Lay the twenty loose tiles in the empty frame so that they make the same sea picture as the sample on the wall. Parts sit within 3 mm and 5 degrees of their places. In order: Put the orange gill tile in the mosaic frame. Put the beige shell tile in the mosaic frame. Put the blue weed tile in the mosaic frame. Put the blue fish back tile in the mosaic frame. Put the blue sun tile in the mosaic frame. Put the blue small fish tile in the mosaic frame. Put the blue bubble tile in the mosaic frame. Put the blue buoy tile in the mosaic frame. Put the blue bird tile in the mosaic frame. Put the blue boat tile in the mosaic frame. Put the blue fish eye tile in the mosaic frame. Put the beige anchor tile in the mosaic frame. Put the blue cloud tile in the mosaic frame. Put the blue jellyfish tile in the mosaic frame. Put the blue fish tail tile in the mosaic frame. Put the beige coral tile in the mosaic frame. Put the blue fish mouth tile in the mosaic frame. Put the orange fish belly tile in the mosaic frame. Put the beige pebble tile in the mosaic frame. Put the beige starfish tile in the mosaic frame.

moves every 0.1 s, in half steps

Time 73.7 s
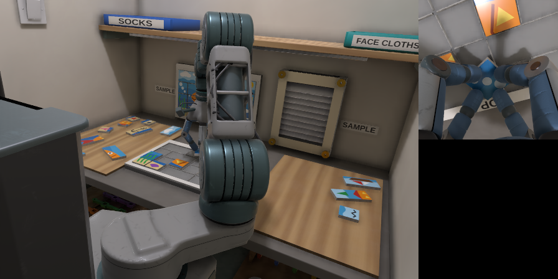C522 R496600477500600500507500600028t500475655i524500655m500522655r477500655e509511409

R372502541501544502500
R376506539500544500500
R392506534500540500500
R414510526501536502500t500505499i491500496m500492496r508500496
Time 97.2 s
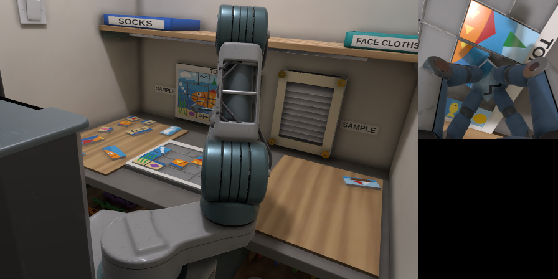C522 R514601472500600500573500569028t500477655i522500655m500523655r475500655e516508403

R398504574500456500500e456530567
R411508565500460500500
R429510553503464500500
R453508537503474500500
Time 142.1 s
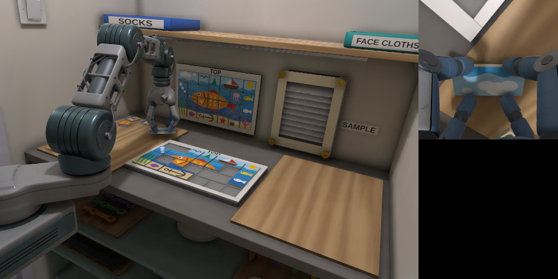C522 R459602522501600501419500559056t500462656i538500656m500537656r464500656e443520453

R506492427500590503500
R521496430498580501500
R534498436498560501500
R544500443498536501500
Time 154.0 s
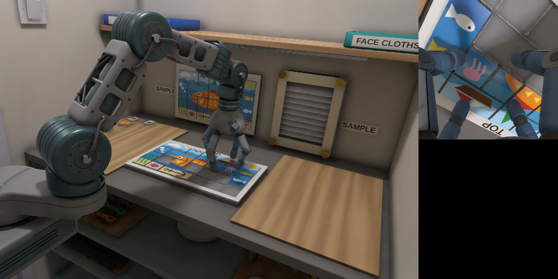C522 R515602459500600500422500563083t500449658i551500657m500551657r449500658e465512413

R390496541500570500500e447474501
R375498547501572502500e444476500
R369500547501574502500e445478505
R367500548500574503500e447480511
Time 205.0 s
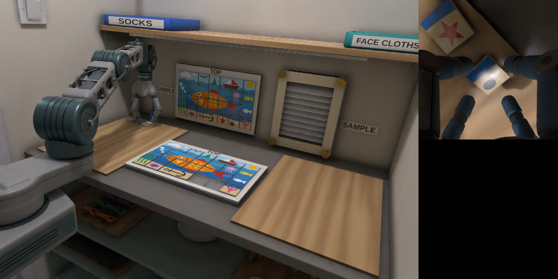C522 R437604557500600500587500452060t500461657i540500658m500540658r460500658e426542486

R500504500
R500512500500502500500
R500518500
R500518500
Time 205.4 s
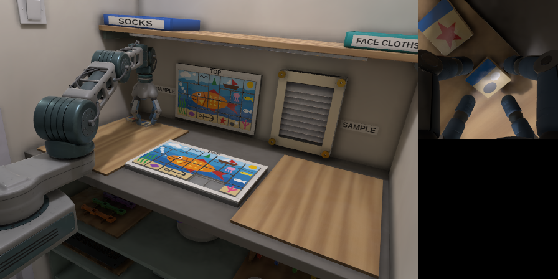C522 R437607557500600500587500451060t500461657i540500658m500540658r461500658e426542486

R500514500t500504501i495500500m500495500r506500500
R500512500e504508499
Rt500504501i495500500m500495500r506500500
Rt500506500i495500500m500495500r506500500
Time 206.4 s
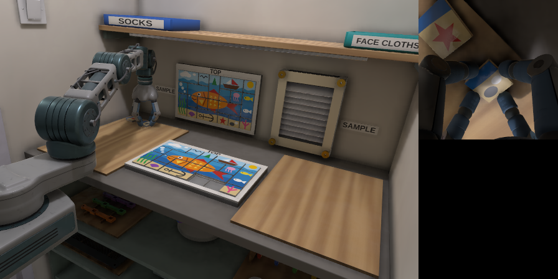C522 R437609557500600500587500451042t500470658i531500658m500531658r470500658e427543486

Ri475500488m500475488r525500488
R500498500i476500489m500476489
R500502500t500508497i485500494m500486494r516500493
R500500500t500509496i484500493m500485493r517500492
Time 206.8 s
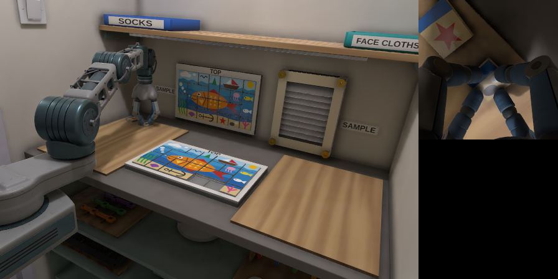C522 R437608557500600500587500451028t500477655i524500655m500524655r477500655e427543486

R500498500t500510496i483500492m500483492r518500491
R500496500
R500494500
R502494499
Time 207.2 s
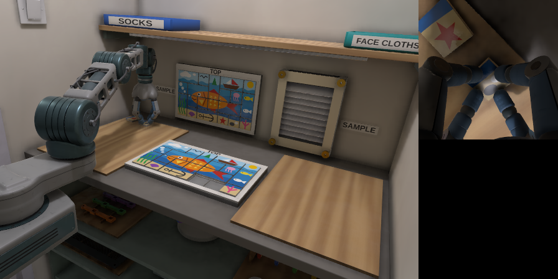C522 R437607557500600500587500451028t500477655i524500655m500524655r477500655e427543486

R503498495500504500500
R511500481500510500500
R523498462500518500500
R538496438500528500500
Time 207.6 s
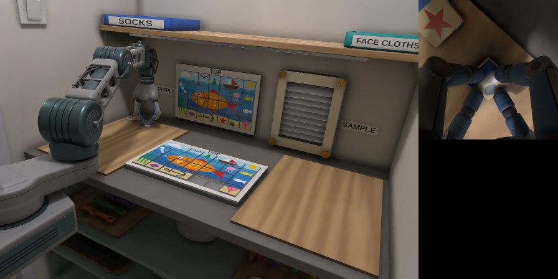C522 R440607552500600500582500443028t500477655i524500655m500524655r477500655e429539482

R552496414500536500500
R560490395500538500500e550432405
R567476384500538500500e550436398
R570470382498538501500
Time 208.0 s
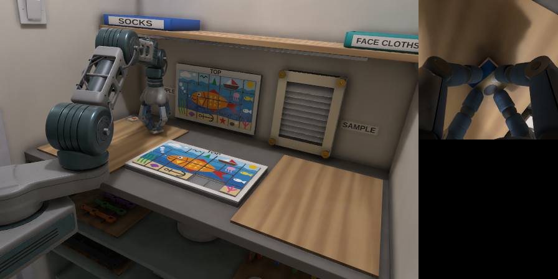C522 R453604530501600501563500423028t500477655i524500655m500524655r477500655e439525464

R570472382498540501500
R567482381498540501500
R569490380498540501500
R570494382498538501500
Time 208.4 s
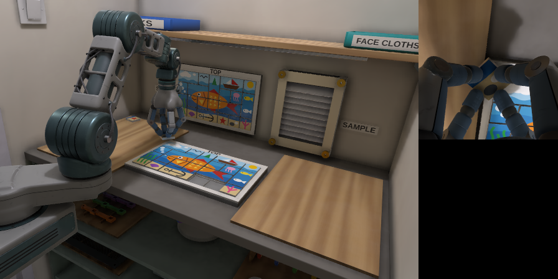C522 R468601506500600501538500408028t500477655i524500655m500524655r477500655e446514442

R570498382498538501500
R569498383498540501500
R569500383498540501500
R569500383499538498500
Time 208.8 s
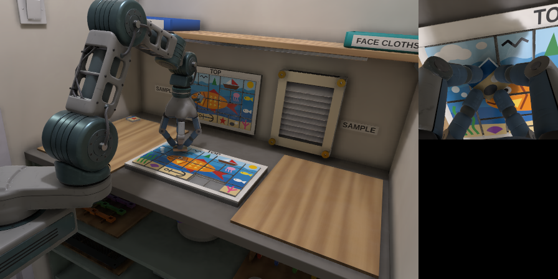C522 R482601481500600500511501401028t500477655i524500655m500524655r477500655e451508424

R569500383499538498500e517490421
R569500383498540501500
R570500382498540501500
R568502386500538500500
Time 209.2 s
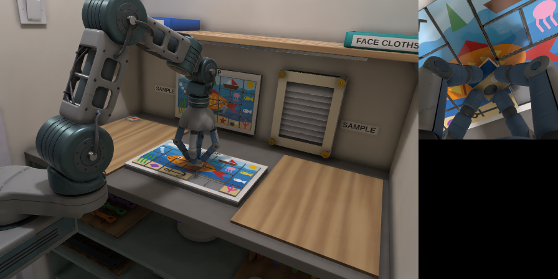C522 R497601456500600500482500402028t500477655i524500655m500524655r477500655e454506408

R566504390500538500500
R559506400500538500500
R547508420497534500500
R531508445497526500500
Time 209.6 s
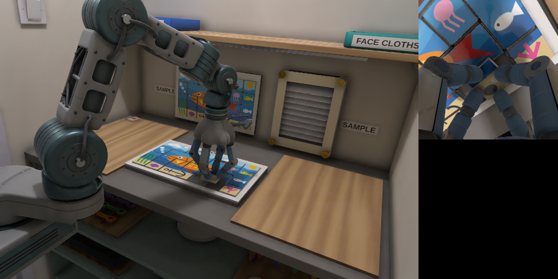C522 R508602437500600500458500409028t500477655i524500655m500524655r477500655e457505399

R517506469499516498500
R509502485
hold
hold
hold
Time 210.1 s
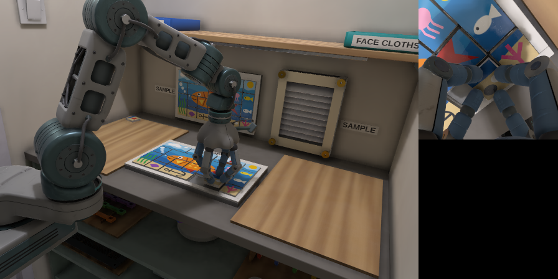C522 R510603434500600500454500411028t500477655i524500655m500524655r477500655e457505397

hold
R498506501500502500500
R498510501
R498510501
R498510501t500510495
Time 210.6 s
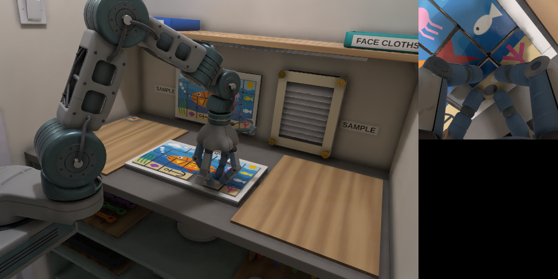C522 R510605435500600500453500412028t500477655i524500655m500524655r477500655e458505398

R498508501t500505497i489500495m500490495r511500494
R500504500t500494501i503500500m500503500r497500500
Rt500487502i512500502m500512502r487500502
R500496500t500485503i514500503m500514503r485500503
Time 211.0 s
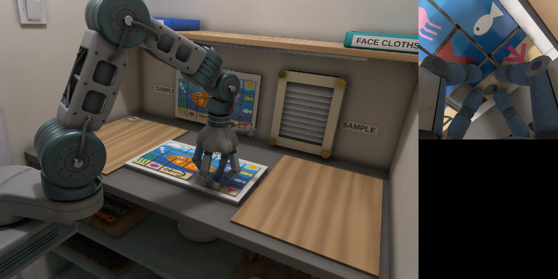C522 R510606435500600500453500412035t500472656i526500655m500526655r475500655e458506398

Rt500490502i512500502r487500502
Rt500497501i505500501r494500501
Rm500502500
hold
hold
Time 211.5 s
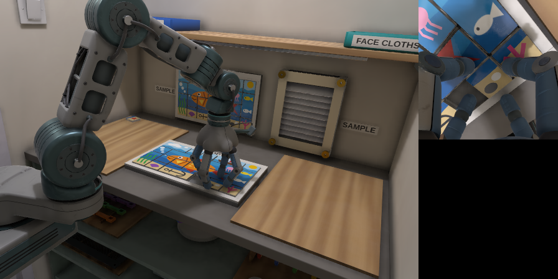C522 R510605435500600500453500412055t500463658i537500657m500537657r463500658e458506398

R500494500
R500488500t500494500i505500500m500505500r495500500
R498480504500498500500t500482500i517500500m500517500r483500500
R491478512500496500500t500471500i529500500m500529500r471500500
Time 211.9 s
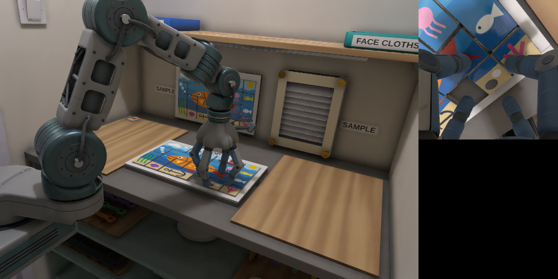C522 R509602435500600500454500411074t500453658i545500658m500546657r454500658e457505397

R478478530500490500500t500465500i537500500m500536500r464500500
R465482553500486500500t500464500i540500500m500540500r460500500
R448488579498480501500t500473499i526500500m500526500r474500500e488500527
R434494597498476501500i518500499m500518499r482500499
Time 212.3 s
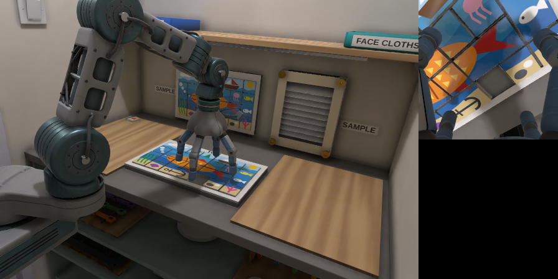C522 R501599448500600500464500407155t500412658i586500658m500586658r414500659e454504401

R424496610500476500500
R420498618501476502500r496500499
R420500618501476502500
R419500617500476500500
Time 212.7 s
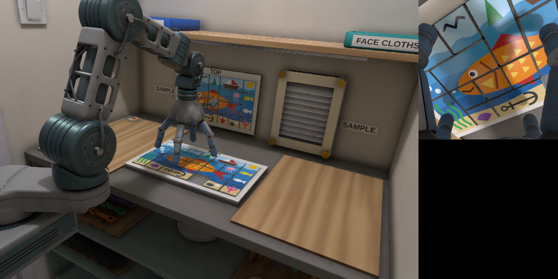C522 R484599472500600500481500402161t500409658i592500658m500591657r409500658e451505413

R419500617502476499500
R420500618500476500500
R421500617501476502500
R420500618501476502500e478526583
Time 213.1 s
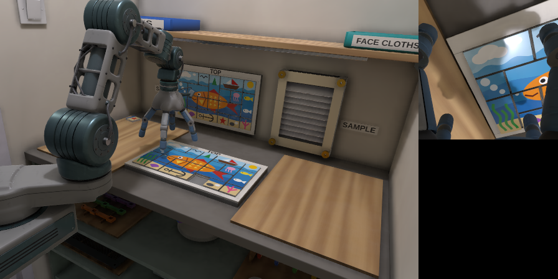C522 R467599497500600499499499400161t500409658i592500658m500591657r409500657e446508431

R419500617502476499500e474532587
R419502617502474499500
R420504618503474500500
R420506618501476502500
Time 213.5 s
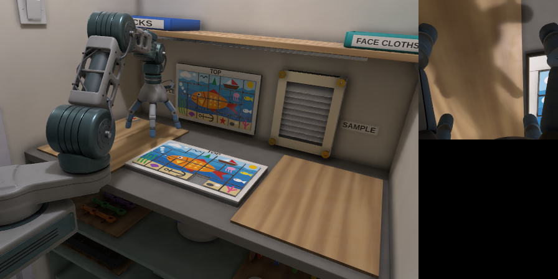C522 R450599521500600500517500401161t500409658i592500658m500591657r409500657e440515450

R421512617500478500500
R419518617502476499500
R422526614502476499500
R428526607503476500500
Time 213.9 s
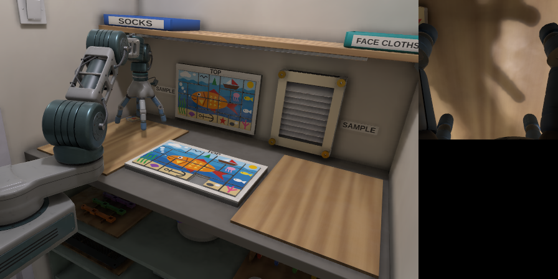C522 R433603545500600499533499406161t500409658i592500658m500591657r409500657e429527472

R442518588503478500500
R455506566503482500500
R472496539502488499500
R488496520502494499500
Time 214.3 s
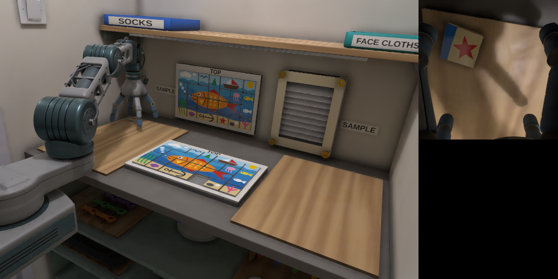C522 R425604557500600499544499410161t500409658i592500658m500591657r409500657e421538485

R498496507
hold
hold
hold
R500508500
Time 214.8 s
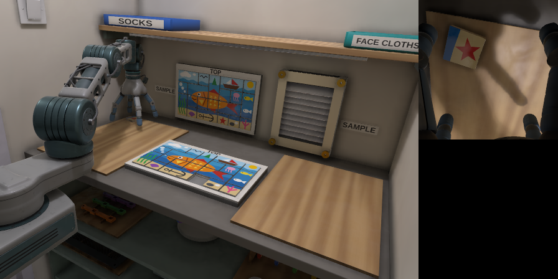C522 R425604558500600500544500410161t500409658i592500658m500591657r409500657e420539486

R500516500
R500520500
R501518502e506512501
R501514502
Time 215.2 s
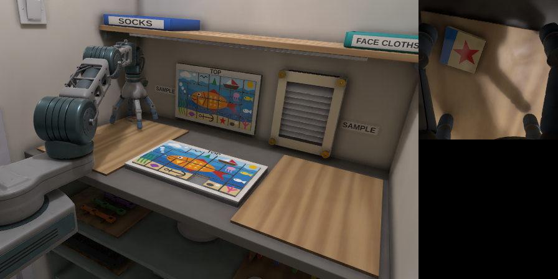C522 R425607558500600500544500410161t500409658i592500658m500591657r409500657e420540486

R502508499
R502504496
R504502492
R509500483
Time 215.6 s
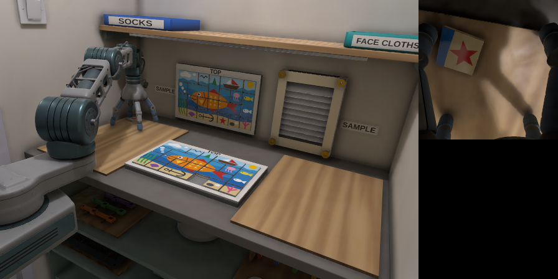C522 R425609557500600500545500410161t500409658i592500658m500591657r409500657e421540485

R516498475
R517498469
R517500469
R517500469
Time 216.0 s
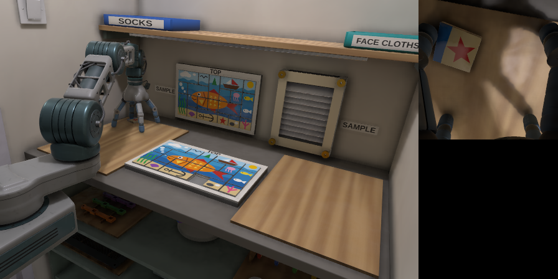C522 R428609552500600500544500410161t500409657i592500658m500591657r409500657e425535480

R516500472
R511498479
R506498488
R502488496
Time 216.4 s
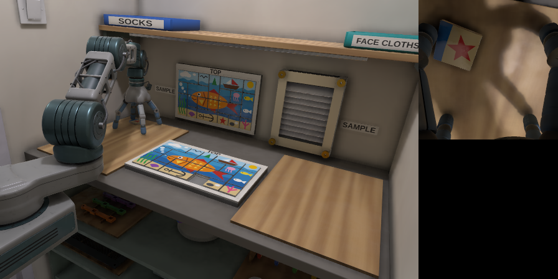C522 R431608547500600500544500410161t500409657i592500658m500591657r409500657e427531476

R500480500
R498482501
Rt500506500i494500500m500494500r506500500
R501500502500498500500t500512500i488500500m500488500r512500500
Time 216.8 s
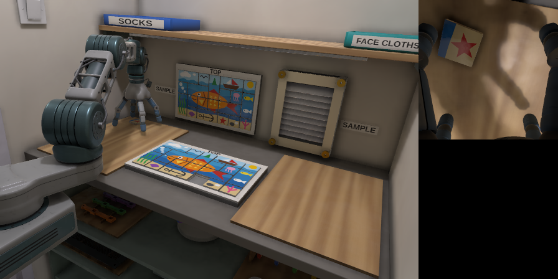C522 R431606547500600500544500410161t500410658i591500658m500590658r410500658e427530476

R501502504500496500500t500512500m500488500r512500500
R497500510500490500500t500511500i490500500m500489500r511500500
R493500513500484500500t500511500i490500500m500489500r511500500
R490502520500480500500t500511500i489500500m500489500r511500500
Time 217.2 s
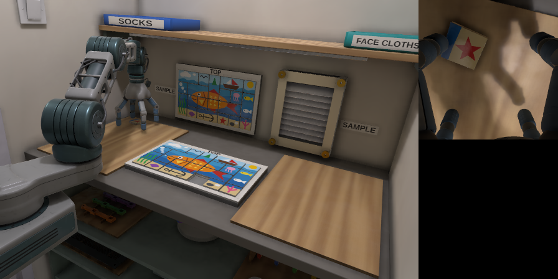C522 R430606549500600500551500414132t500425658i577500658m500576658r424500658e426532477

R490502526500478500500t500511500i490500500m500489500r511500500
R486502531500476500500t500511500i490500500m500489500r511500500
R486500531500474500500t500511500i490500500m500489500r511500500
R488498530500474500500t500511500i490500500m500489500r511500500
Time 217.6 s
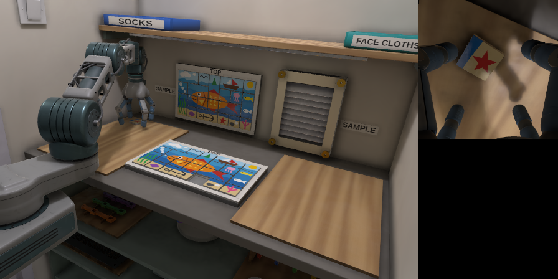C522 R428606555500600500565500424106t500439658i566500658m500563658r437500658e423537483

R489494529500476500500t500512500i489500500m500489500r511500500
R488494524500478500500t500512500i489500500m500488500r512500500
R491494517500482500500t500512500i489500500m500488500r512500500
R496496511500488500500t500511500i488500500m500488500r512500500
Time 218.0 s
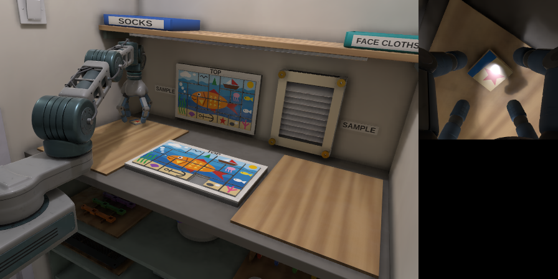C522 R425605560500600499576500435078t500453658i553500658m500550658r450500658e420543488

R499496506t500506500i487500500m500489500r511500500
R498498501500498500500t500504500i493500500m500494500r506500500
Ri493500500m500496500r504500500
Rt500504499i496500499m500496499r504500499
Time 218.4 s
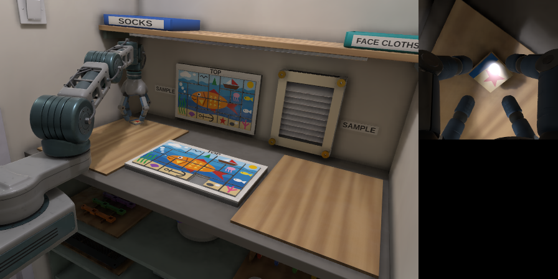C522 R425604560500600500578500437062t500460658i543500658m500541658r459500658e420543489

Rt500500499m500499500r501500500
hold
R502504503t500498500
R505512506500504500500
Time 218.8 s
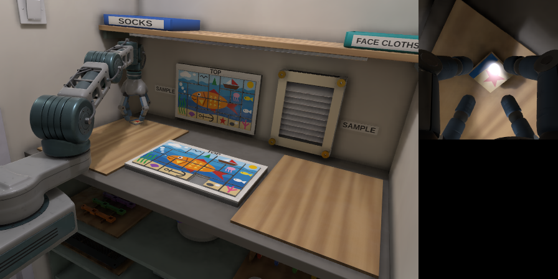C522 R425605561500600500578500437060t500461657i539500657m500540658r461500658e419544489

R506518508
R504518505
R501514502t500504501i496500501m500494500r506500500
R500510500
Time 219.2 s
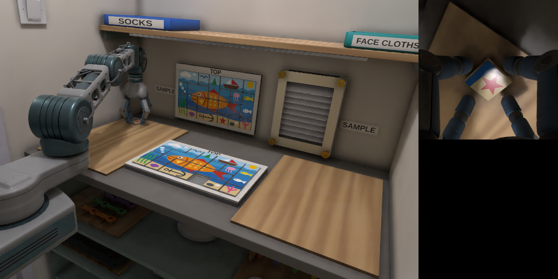C522 R426608562500600500577500436059t500461657i539500657m500539658r461500658e419546490

R500506500t500505500i495500500r506500500
Rt500506500i494500500m500494500r506500500
Rt500506500i494500500m500494500r506500500
R500500500t500505500i494500500m500494500r506500500
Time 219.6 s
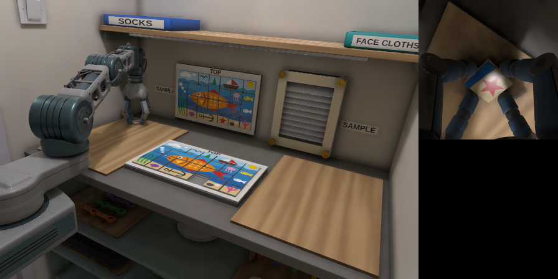C522 R426609562500600500577500436045t500468658i533500658m500532658r468500658e419546490

Rt500506500i494500500m500499500r501500500
Rt500506497i491500496m500491496r510500496
R500500500t500512495i482500492m500481492r519500492
Ri482500491m500480491r520500491
R500496500i481500492
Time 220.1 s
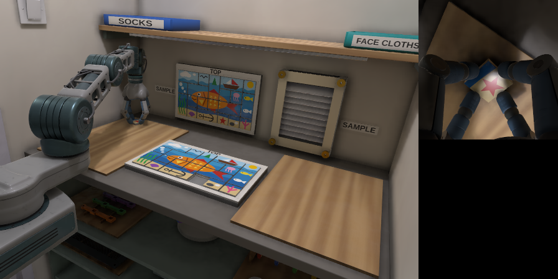C522 R426609562500600500577500436038t500472657i529500657m500528657r472500657e419546490

R500498500t500507497i488500495m500487495r513500494
R500498500t500504499i491500497m500491497r509500497
R500496500t500505498i490500496m500490496r511500496
R500494500t500506497i488500495m500489495r512500495
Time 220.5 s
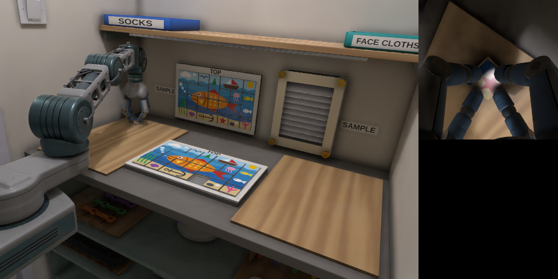C522 R426608562500600500577500436028t500476655i524500655m500522655r477500655e419546490

R500494500t500507497i487500494m500488494r513500494
R502494496500502500500t500508497i486500494m500487494r514500493
R507496489500506500500t500509496i485500493m500486493r515500492
R518498471500514500500i484500493m500485493r516500492
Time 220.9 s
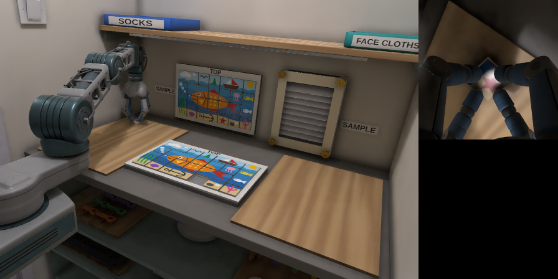C522 R427607561500600500576500435028t500476655i524500655m500522655r477500655e420544489

R531498448500522500500t500510495i483500491m500483491r518500491
R548492422500528500500t500511495i481500491m500482491r519500490
R559484403500532500500
R566478390500534500500
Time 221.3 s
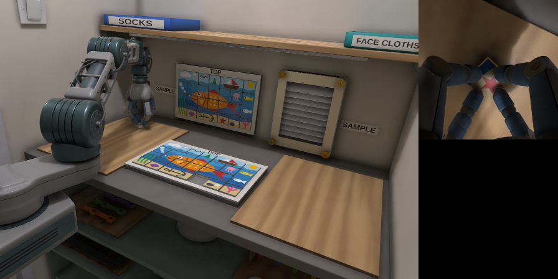C522 R436606546500600500562500421028t500476655i524500655m500522655r477500655e429530475

R569474383500534500500
R567478381498536501500e548444396
R567486381498536501500e544454400
R570492382498534501500
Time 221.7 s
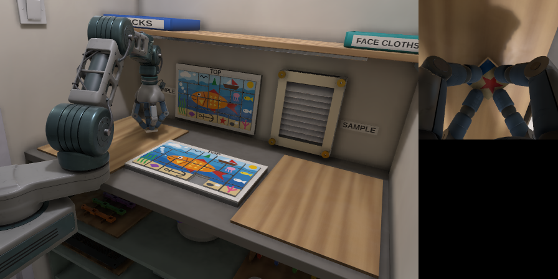C522 R450601522500600501540501408028t500476655i524500655m500522655r477500655e438516453

R569496383498534501500
R569498383498534501500
R569500383498534501500
R570500385498534501500
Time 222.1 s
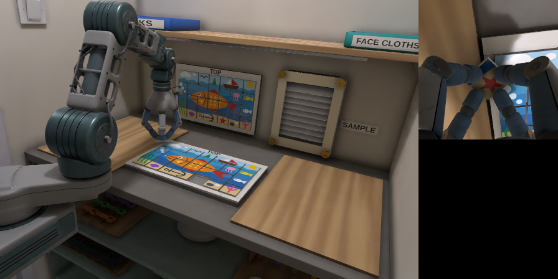C522 R464601498500600501516501401028t500476655i524500655m500522655r477500655e444508433

R568500386497534500500
R569500383497534500500
R569500383498534501500
R569500383498536501500e517492424
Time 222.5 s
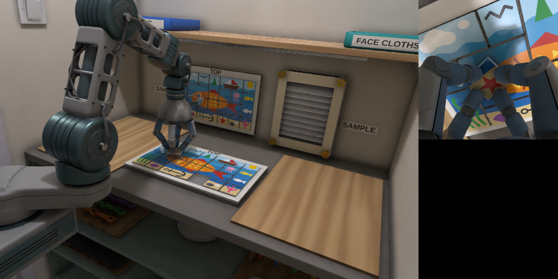C522 R479601473500600501491501400028t500476655i524500655m500522655r477500655e448504416

R568502386498536501500
R566504390499534498500
R561506396499532498500
R550506415498530501500
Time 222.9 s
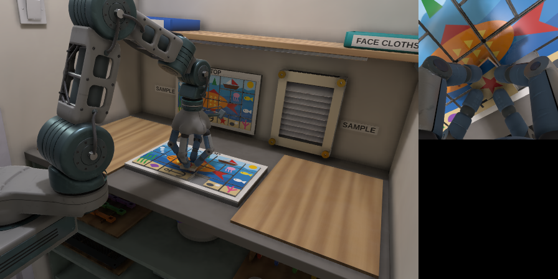C522 R493602450500600501467501406028t500476655i524500655m500522655r477500655e450503402

R540508434498526501500
R525506460499518498500
R511504481499510498500
hold
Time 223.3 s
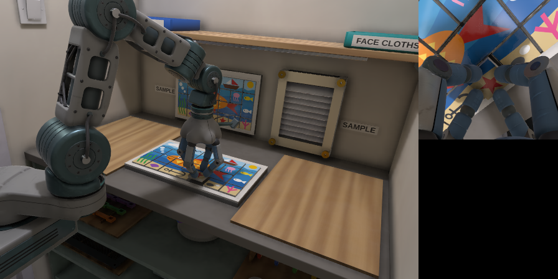C522 R499603441500600500454500411028t500476655i524500655m500522655r477500655e451503398

R502500499
hold
hold
hold
R497504500
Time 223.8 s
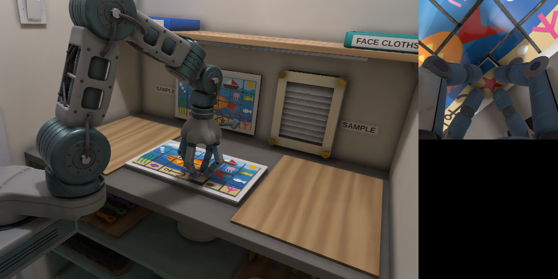C522 R499603441500600500453500412028t500476655i524500655m500522655r477500655e452503399

R497510500
R499512498
R499510498i482500491m500483491r518500491
R500508500t500505497i489500494m500490494r511500494
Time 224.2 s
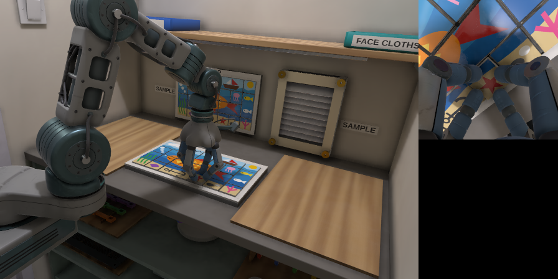C522 R498605440500600500453500412028t500476655i524500655m500522655r477500655e452503399

R500504500t500495501i502500500m500504500r497500500
R500500500t500488502i512500502m500513502r487500502
R500494500t500486503i514500503m500516503r485500503
Rt500491501m500513502r487500502
